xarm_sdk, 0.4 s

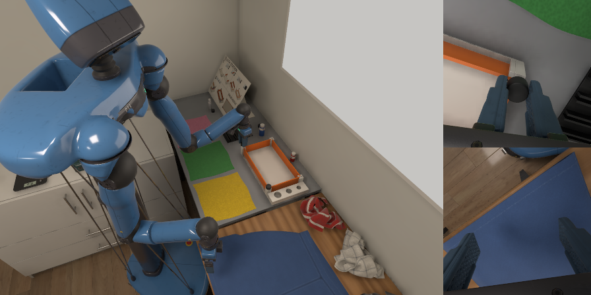R 320 -240 83, 0 0 -100, 0 100 0, 94. L 432 409 93, 0 0 -100, -57 82 0, 25. Base. Camera 434 -691 1133, -8 71 -70, 100 7 -4
right.set_servo_cartesian([320.4, -240.1, 83.2, -180.0, 0.0, -180.0])
right.set_gripper_position(850)
left.set_servo_cartesian([431.8, 409.0, 92.8, -180.0, 0.3, -145.5])
left.set_gripper_position(222)
base.move(0.0, 0.0, 0.0)

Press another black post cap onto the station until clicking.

right.set_servo_cartesian([320.1, -239.9, 83.3, -180.0, 0.0, -180.0])
left.set_servo_cartesian([432.2, 409.4, 89.9, -180.1, 0.3, -145.6])
left.set_gripper_position(0)
base.move(0.1, 0.1, 0.0)
